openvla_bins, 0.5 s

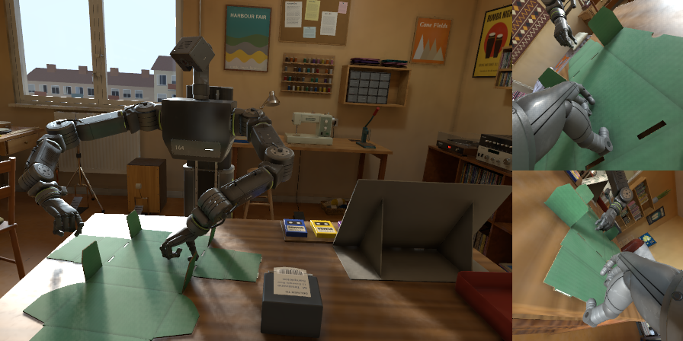R -538 192 1001, 8 100 2, 92 -6 -38, 30, tips 13 10 91, 13 69 92, 5 37 62, -9 33 55, -18 33 50. L -212 250 960, -6 97 25, 100 7 -5, 30, tips 13 -10 91, 13 -69 91, 5 -37 62, -8 -34 55, -18 -33 50. Base. Camera 494, 6 -97 -25

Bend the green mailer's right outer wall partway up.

127 134 129 128 128 128 97 128 128 128 128 128 128 128 128 128 128 128 128 128 128 128 128 128 128 128 128 128 96 128 128 128 128 128 128 128 128 128 128 128 128 128 128 128 128 128 128
